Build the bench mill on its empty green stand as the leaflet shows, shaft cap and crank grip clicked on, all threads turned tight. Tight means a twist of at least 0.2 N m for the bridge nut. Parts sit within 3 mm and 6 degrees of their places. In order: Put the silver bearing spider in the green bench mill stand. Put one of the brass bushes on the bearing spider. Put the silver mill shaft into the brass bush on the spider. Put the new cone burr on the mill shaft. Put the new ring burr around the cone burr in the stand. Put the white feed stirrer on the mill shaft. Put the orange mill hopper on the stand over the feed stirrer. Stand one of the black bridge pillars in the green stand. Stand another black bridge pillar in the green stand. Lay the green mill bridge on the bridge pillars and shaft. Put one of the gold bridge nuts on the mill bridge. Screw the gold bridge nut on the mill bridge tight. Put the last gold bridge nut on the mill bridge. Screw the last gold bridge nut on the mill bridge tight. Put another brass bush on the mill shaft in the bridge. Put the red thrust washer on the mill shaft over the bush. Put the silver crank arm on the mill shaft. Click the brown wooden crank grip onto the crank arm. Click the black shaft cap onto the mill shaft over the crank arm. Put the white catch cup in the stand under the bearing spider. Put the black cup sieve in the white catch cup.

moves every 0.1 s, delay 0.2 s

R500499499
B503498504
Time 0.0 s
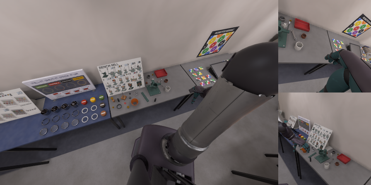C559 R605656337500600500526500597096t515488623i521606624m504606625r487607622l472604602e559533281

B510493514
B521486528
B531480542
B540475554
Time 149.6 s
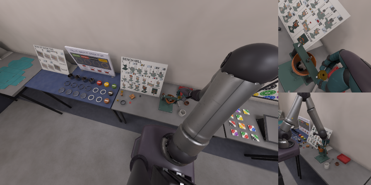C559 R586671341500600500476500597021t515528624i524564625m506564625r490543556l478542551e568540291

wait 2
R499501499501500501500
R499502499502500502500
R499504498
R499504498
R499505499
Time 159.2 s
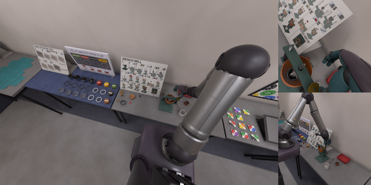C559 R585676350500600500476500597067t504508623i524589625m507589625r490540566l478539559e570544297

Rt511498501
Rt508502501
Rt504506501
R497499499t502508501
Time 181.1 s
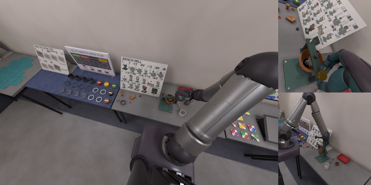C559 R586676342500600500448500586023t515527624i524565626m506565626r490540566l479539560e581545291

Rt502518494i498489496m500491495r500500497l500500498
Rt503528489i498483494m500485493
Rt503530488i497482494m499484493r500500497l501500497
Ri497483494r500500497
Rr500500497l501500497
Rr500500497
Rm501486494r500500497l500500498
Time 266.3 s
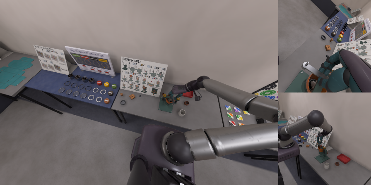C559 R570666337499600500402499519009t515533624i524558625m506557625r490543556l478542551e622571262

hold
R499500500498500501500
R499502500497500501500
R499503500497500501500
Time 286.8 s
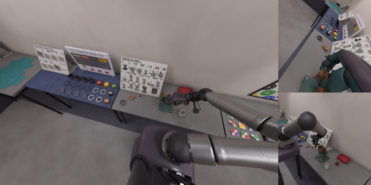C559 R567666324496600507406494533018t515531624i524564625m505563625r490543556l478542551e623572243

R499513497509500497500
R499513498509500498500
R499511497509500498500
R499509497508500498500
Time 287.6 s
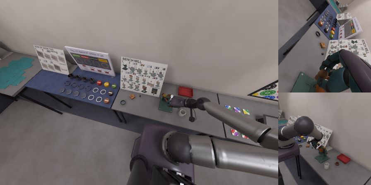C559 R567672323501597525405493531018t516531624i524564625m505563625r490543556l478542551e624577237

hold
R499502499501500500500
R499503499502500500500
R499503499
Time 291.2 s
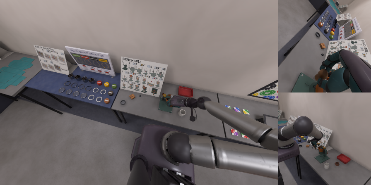C559 R566671323500597524405492531018t515530624i524564625m507563625r490543556l478542551e624577237

hold
hold
hold
R501505502496500501500
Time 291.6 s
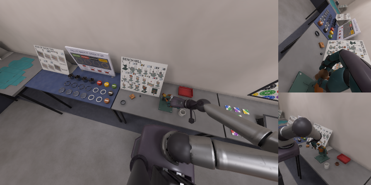C559 R566672323502596529405492531018t515531624i525564625m507564624r490543556l478542551e624578235

R501502504493500502500
R501498505491500502500
R501496505490500502500
R501494505490500502500
R501492505490500503500
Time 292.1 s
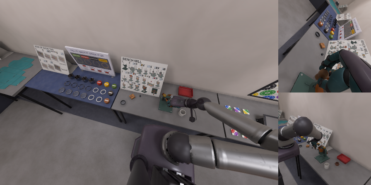C559 R566671323500597524405492531018t515531624i525564626m507564625r490543556l478542551e624577237

R501490505490500503500
R501489505490500503500
R501489504490500502500
R500489503491500502500
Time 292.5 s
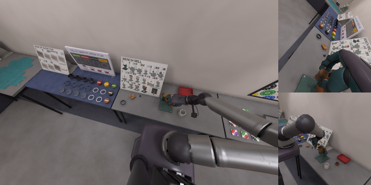C559 R567668323497599513406493532018t516531624i525564626m507564625r490543556l478542551e624574241

hold
R499495501496500501500
hold
R500499499
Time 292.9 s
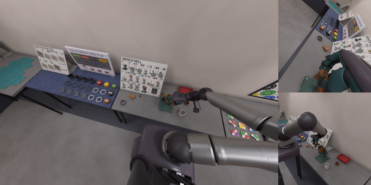C559 R567665324495600503406494533018t516531624i525564626m507564625r490543556l478542551e623572245

hold
hold
R499501498503500499500
R498503497505501499500
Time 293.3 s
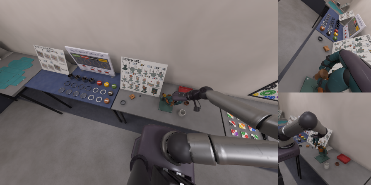C559 R567665324494600501406494533018t516531624i525564626m507564625r490543556l478542551e623572246

R497505496506501498500
R497505496506501499500
R498503497
hold
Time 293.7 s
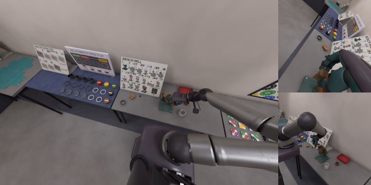C559 R567666324496600506406494533018t516531624i525564626m507564625r490543556l478542551e623572244

hold
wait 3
R499500498t502531487m499485493
hold
hold
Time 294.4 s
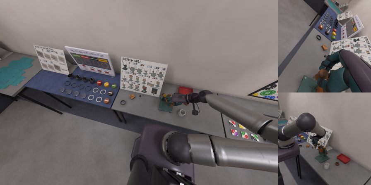C559 R566666324496600508406493533018t516531624i525564626m507564625r490543556l478542551e623573242

Rt501516495i498492498m499492497
Rt501500500i500501500m500499500
Rt500498500i500502500m500502500
Rt500496500i500504500m501504500
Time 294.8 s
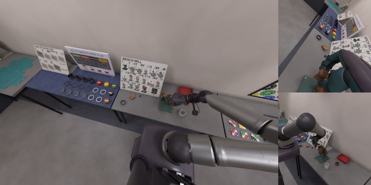C559 R566667323496600508406493533018t515531624i525564626m507564625r490543556l478542551e623573242

Rt500494500i500507500m500507500r500499502l500499501
Rt500494500i499505500m500507500r500497503l500500503
Rt500497500m500503500r500498506l500499504
Rr500499504l501498506
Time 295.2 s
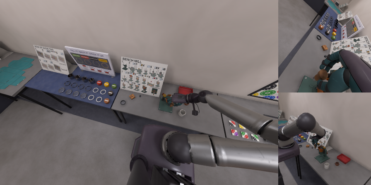C559 R566667323496600508406493533028t515526624i525569626m507568625r490543556l478542551e623573242

R500496499m500499500
R499490499i500499499r500500502l500500502
R499483499500500499500r500500502l500500502
R499478499r500500502
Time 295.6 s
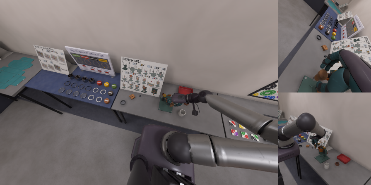C559 R566666323496600508406493533034t515523624i524571626m507572625r490541562l479539557e623573242

R499480500r500500502
Rr500500502
Rr500500502
hold
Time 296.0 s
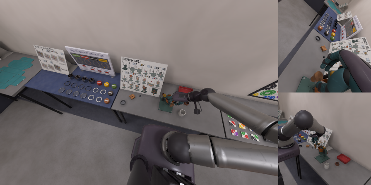C559 R566660323497600508406494533033t515523624i524570625m507571625r490540565l478539559e621569239

R500499499
hold
Ri500501500
R497493501499500500500t500505499i499499500m499497499r500500499
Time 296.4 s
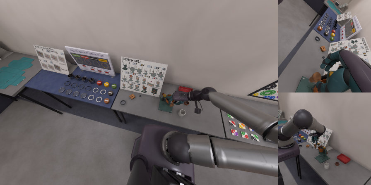C559 R566659323497600508406494533033t515523624i524570625m507571625r490540566l478539559e620569239

R493488504498500499500t500502500i500498500m499498500r499500500
R482486513497500499500t501506499i500498500m500497499r500500499
R469489521496500498500t500499500m500499500r500500501
R457498531t500504500i500499500m500498500r500500499
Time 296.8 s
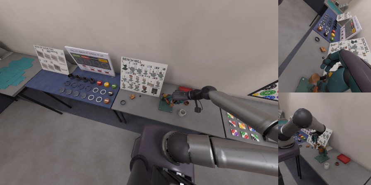C559 R565657324497600507406495534029t515525624i524569625m506569625r490540566l478539559e620568240

R449507537498500499500t500497501i500501501m500501501r500500501
R446516540499500500500t500503500i500499500m500499500r500500499
R447523540499500500500t500497500i499500500m500501500r500500501
R449529539t500498500i500499500
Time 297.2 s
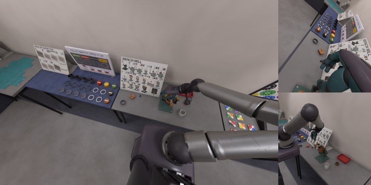C559 R552657334499600503406498534027t515527624i524569626m506568625r490540566l478539559e617563256

R451534538i500501500
R453539537
R456542535500500499500
R459546534
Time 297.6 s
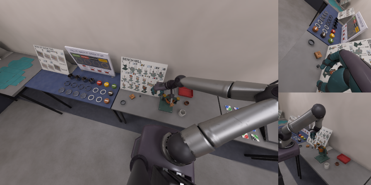C559 R534668349498600502406498533029t515525624i524569625m506569625r490540566l478539559e610566288

R461548533
R463551532
R465553531
R468555530
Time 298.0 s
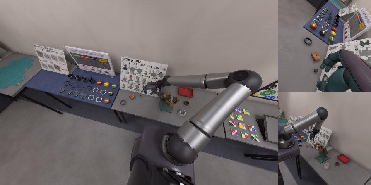C559 R522681358499600501406499533029t515525624i524569625m506569625r490540566l478539559e602572304

R470557528
R473558526500500500500
R476557524
R482549518
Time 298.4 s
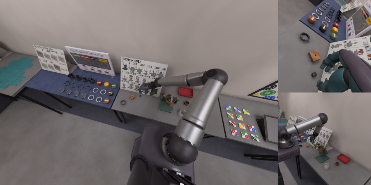C559 R511699369499600501406499533029t515525624i524569625m506569625r490540566l478539559e592587320

R488539512500500499500
R494523506
R497511502
hold
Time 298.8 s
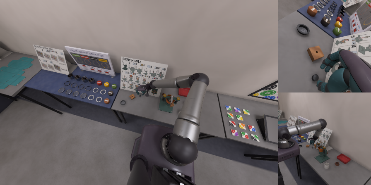C559 R505715375500600500406500533029t515525624i524569625m506569625r490540566l478539559e584602328

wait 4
R501498499
R502498500
hold
hold
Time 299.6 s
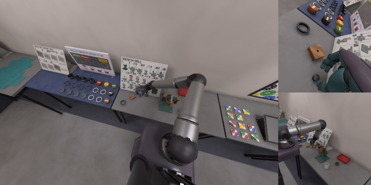C559 R505717375500600500406500533029t515525624i524569625m506569625r490540566l478539559e583605329

hold
R500507498500501501500
R500515497
R500522497
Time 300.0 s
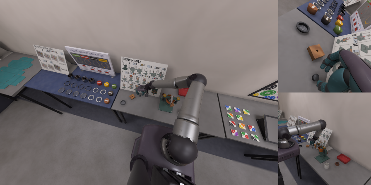C559 R505717376500600500406500533029t515525624i524569625m506569625r490540566l478539559e583605329

R500522498
R500516498
hold
R501503499
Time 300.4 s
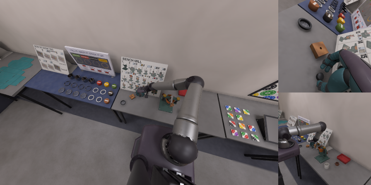C559 R505723375499600500406499534029t515525624i524569625m506569625r490540566l478539559e583610330

Rt500505500i500496500m500496500
hold
Ri500496500m500496500
Rt500504500i500495500m500495500
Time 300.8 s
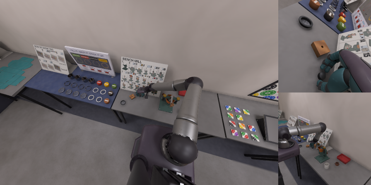C559 R505725375499600500406499534025t515527624i524567625m506567625r490540566l478539559e583612330

hold
Rt500503500i500495500m500495500
Rt500499500i500495500m500495500
Rt499500500i500499500m500499500
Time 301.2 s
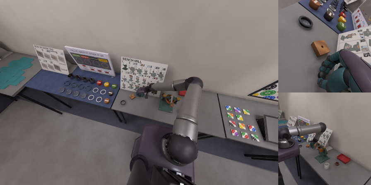C559 R505725375499600500406499534016t515531624i524562625m506562625r490540566l478539559e583612330

Rt500506498i500499499m500499499r500500499
Rt501512497i499498499m500498498r500500497l501500498
Rt502513497i499496499m500496498
Rt501511497i499495498m500495498r500500497l501500497
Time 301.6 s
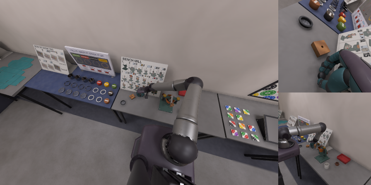C559 R505725375499600500406499534014t515531624i524560625m506561625r490540566l478539559e583612330

Ri499494498m500494498r500500497
Rr500500497l501500498
Rr500500497l500500498
hold
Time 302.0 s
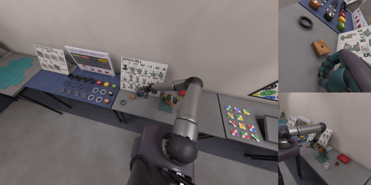C559 R505725375499600500406499534013t515533624i524561625m506561625r490540562l479540556e583612330

Rr500501497l500500498
R501494499t502518494i498491497m499491496l500501498
R501485498t503527488i497486494m499486493
R505473497t503529488i497485495m499486493r500501499l500501499
R512463494i498485494r500501499l500501499
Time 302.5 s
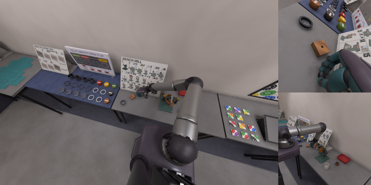C559 R505724375499600500406499534012t515534624i524561625m506560625r490541558l479540553e583612330

R521455490i498484494
R528449487m500486493r499501499l500501499
R533445484
R536445483
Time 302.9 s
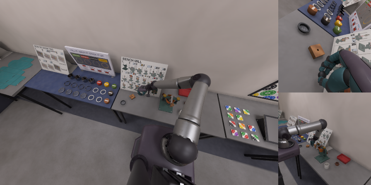C559 R509713373499600500406499534011t516534624i524560625m506560625r490542557l478541552e586603327

R538446482
R539447481
R540448481
R542450480
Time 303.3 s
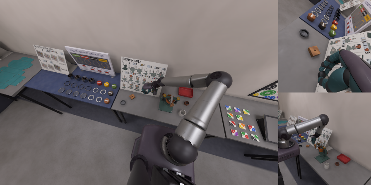C559 R521695368499600501406499534011t516534624i524560625m507560625r490542557l478542551e596588317

R544453479
R546455479500500500500
R548457478
R550460477
